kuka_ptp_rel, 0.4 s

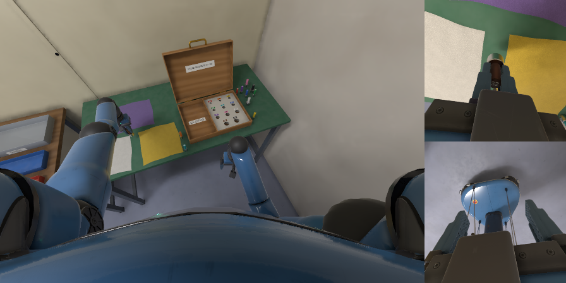R joints -21 -4 117 0 -113 21, 376 -99 132, 0 0 -100, 0 -100 0, 94. L joints 29 54 18 0 -73 -8, 614 508 97, 0 0 -100, 36 -93 0, 17. Torso joints 816. Base. Head 0 60. Camera 96 0 875, 50 0 -87, 0 -100 0

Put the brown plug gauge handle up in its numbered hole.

R: PTP_REL {A1 -0.03, A2 -0.13, A3 0.27, A4 -0.01, A5 -0.06, A6 0.03}
L: PTP_REL {A1 0.03, A2 -2.35, A3 5.15, A4 0.02, A5 -2.74, A6 -0.04}
L: GRIP(0.0)
